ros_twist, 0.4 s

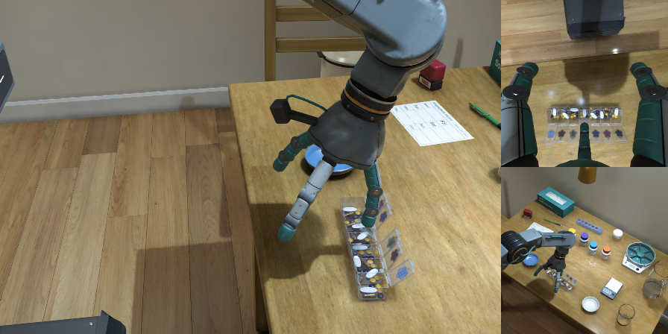R 624 -137 89, -35 4 -94, 56 81 -17, 142, tips 0 -82 147, 71 41 147, -71 41 147. Camera 487 -706 557, 8 81 -58, 99 -11 -2

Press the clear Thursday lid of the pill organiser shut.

twist: {linear: {x: -0.025, y: 0.002, z: -0.048}, angular: {x: -0.01, y: 0.03, z: 0.00}}
gripper: {position: 0.142}
thumb: {thumb_x: 0.000, thumb_y: 0.000, thumb_z: 0.000}
index: {index_x: 0.000, index_y: 0.000, index_z: 0.000}
middle: {middle_x: 0.000, middle_y: 0.000, middle_z: 0.000}
